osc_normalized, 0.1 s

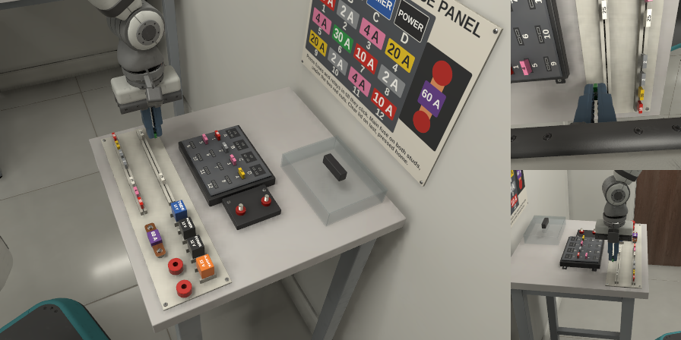R 485 -33 57, 0 0 -100, -95 33 0, 4. Camera 153 -598 626, 51 46 -73, 70 -71 5

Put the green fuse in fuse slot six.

[0.044, -0.067, 0.000, 0.000, 0.000, 0.000, 0.99]
